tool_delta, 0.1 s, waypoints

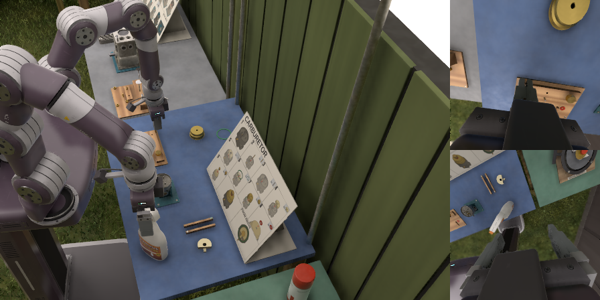R -157 933 627, 0 100 0, 13 0 -99, 94. L -213 1247 1229, 1 100 1, 31 0 -95, 3. Base. Camera 1292, 2 75 67, 100 -3 0

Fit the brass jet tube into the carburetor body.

R500500500 L499500499500500501502 B500500500
